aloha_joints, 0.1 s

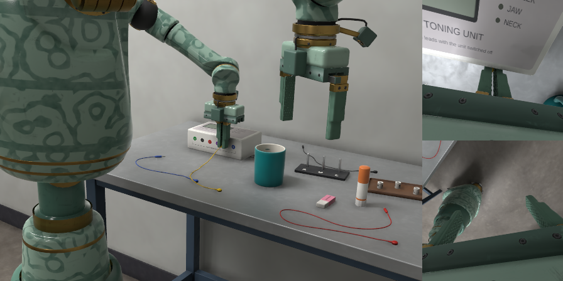R joints 3 117 -18 125 -96 71 -172, 311 -433 1092, 0 0 -100, 0 -100 0, 110. L joints 78 27 -113 68 -111 67 -125, 507 213 846, -1 0 -100, 48 -87 -1, 5. Torso joints 423. Base. Camera -183 -1068 1296, 43 85 -29, 89 -45 2
[1.354, 0.478, -1.968, 1.190, -1.940, 1.177, -2.182, 0.04, 0.048, 2.039, -0.311, 2.180, -1.675, 1.241, -3.009, 1.00, 0.423, 0.000, 0.000, 0.000]

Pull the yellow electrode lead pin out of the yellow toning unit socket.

[1.356, 0.480, -1.969, 1.200, -1.945, 1.177, -2.173, 0.00, 0.049, 2.039, -0.312, 2.181, -1.675, 1.241, -3.009, 1.00, 0.423, 0.000, 0.000, 0.000]
